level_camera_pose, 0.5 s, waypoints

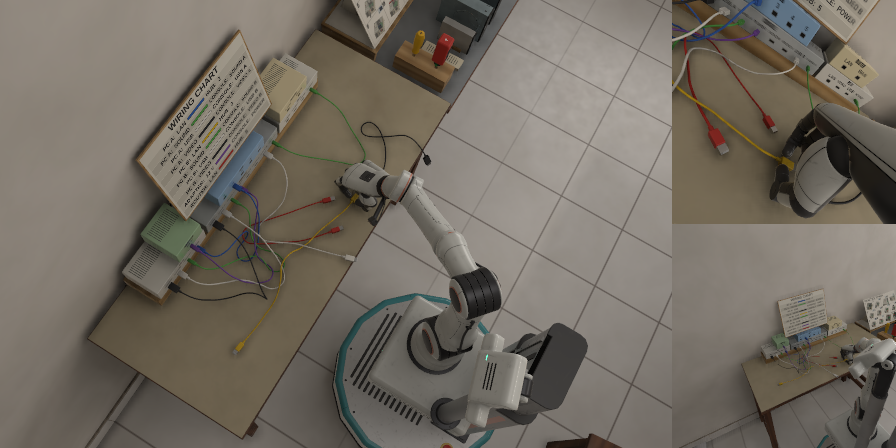R 165 1974 770, -2 100 -2, -76 0 66, 5, tips 25 48 154, 26 84 156, 9 64 89, -14 61 80, -31 59 72. Base. Camera 1973, 5 94 33, 100 -6 0
R541993442498600498424500566005t500500500i500500500m500500500r500500500l500500500 B500500500

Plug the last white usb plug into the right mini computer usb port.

R541993442498600498425500566013t500495500i499506500m499499515r500497509l501497509
